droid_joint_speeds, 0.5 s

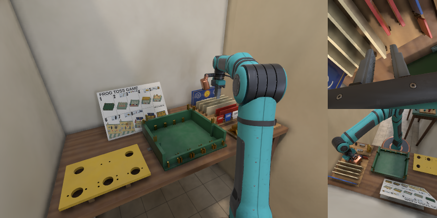R joints 33 13 84 0 83 -102, 669 -398 962, 0 1 -100, -93 37 0, 27. Base. Camera -72 333 1354, 83 -36 -43, -43 -90 -6

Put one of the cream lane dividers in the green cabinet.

[0.11, 0.20, -0.12, 0.01, -0.08, -0.66, 0.75, 0.000, 0.000, 0.000]
